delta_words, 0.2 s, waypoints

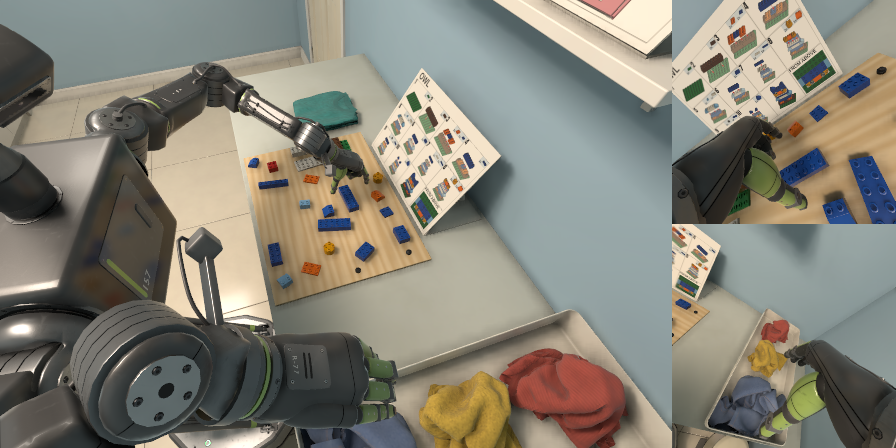R -21 406 86, 0 100 0, 99 0 16, 96, tips 15 -12 123, 21 106 124, 4 106 125, -13 107 122, -28 104 102. L 21 742 693, 0 100 -1, -94 0 -34, 64, tips 15 8 124, 15 -99 125, 7 -43 74, -10 -40 66, -22 -39 60. Base. Camera 820, -2 80 60, 100 3 0

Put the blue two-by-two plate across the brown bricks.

R right 0 L right 24 up 4 near 11 ccw 2 close 19t500487498i500513495m500500500r500500500l500500500 B500500500
